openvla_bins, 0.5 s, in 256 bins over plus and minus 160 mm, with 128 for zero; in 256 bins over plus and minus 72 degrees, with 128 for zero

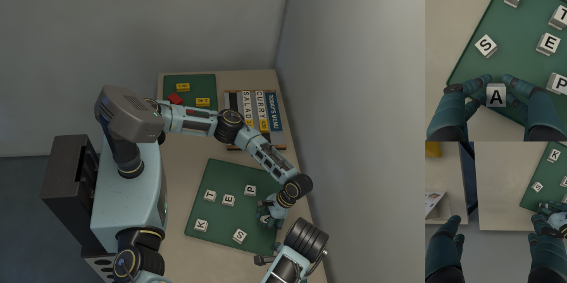R 181 325 833, 0 60 80, -8 -80 60, 112, tips 19 -66 131, 19 66 131, -19 66 131, -19 -66 131. L 180 273 1178, -37 62 69, -20 -78 59, 15, tips 19 16 129, 19 -14 128, -19 -23 131, -19 24 131. Base. Camera 1162, 0 -60 -80

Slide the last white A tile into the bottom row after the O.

128 128 128 128 128 128 255 128 128 128 128 128 128 128 128 128 128 128 128 118 70 156 128 89 76 61 128 132 130 128 122 130 128 124 130 128 131 130 128 128 128
